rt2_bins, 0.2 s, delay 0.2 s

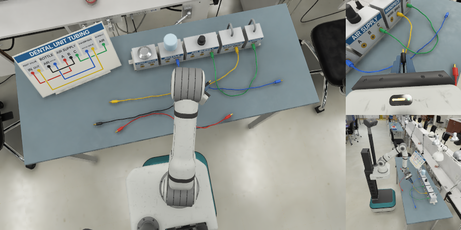R 508 -208 84, 50 -60 -63, -77 -64 1, 13. Base. Camera 108 18 1367, 21 -3 -98, -16 -99 0

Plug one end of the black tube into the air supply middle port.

0 142 125 127 127 129 157 255 128 128 128
